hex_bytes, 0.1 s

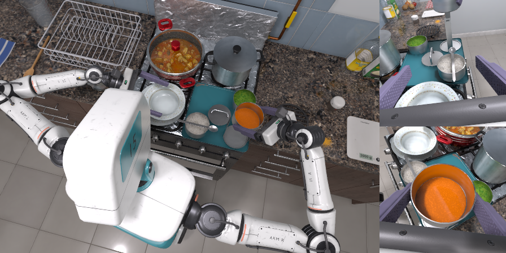R 247 825 363, -47 71 53, 75 0 66, 109. L -80 855 453, 90 41 -15, -16 0 -99, 128. Base. Camera 1093, 3 93 37, 100 -4 0

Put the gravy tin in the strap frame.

7AD80185180080080039A800800800800800800000800800800
